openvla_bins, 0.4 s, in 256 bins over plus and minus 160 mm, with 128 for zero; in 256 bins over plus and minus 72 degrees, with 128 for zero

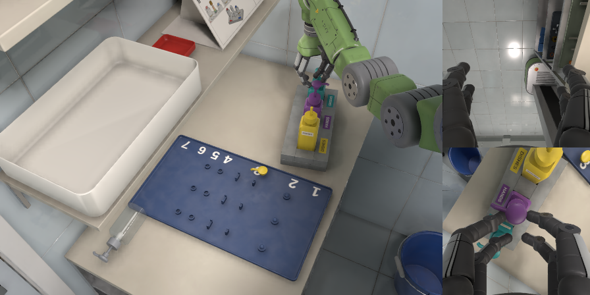R 275 -205 1218, 12 74 66, -97 24 -9, 26, tips 19 -21 146, 18 21 147, -18 15 145, -18 -14 145. L -203 455 721, 7 64 77, 51 -68 52, 126, tips 18 74 147, 18 -74 147, -18 -74 147, -18 74 147. Base. Camera 1873, -7 -64 -77

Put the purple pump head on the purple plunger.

128 131 131 128 128 128 23 128 128 128 128 128 128 128 128 128 128 128 128 128 128 128 128 128 128 255 128 128 128 128 128 128 128 128 128 128 128 128 128 128 128
